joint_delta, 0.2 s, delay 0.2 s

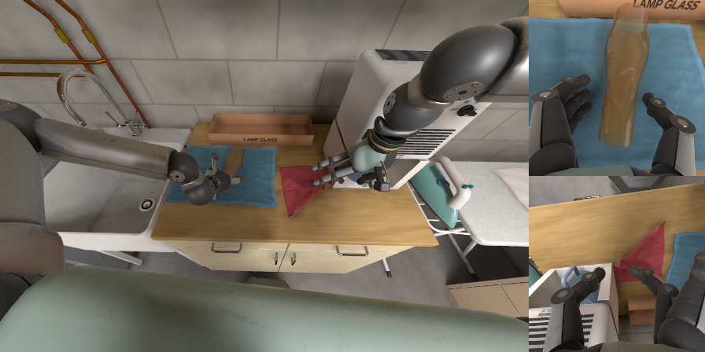R joints 132 45 -116 131 -74 20 81, 425 -202 203, 8 0 -100, -4 100 0, 34, tips 0 -26 145, 23 103 129, 0 25 146, -23 103 129. L joints 95 48 -124 132 -47 -61 -114, 517 194 40, 72 -2 -70, -2 -100 0, 77, tips 0 48 145, 23 -46 146, 0 -46 147, -23 -46 147. Torso joints 780. Base. Head 6 54. Camera 128 7 597, 59 6 -81, 10 -100 0

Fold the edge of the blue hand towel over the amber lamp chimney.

Rt500500500i500501500m500500501r500501500 L528481539512372560622499t500500500i500499500m500500500r500499500 B500500500
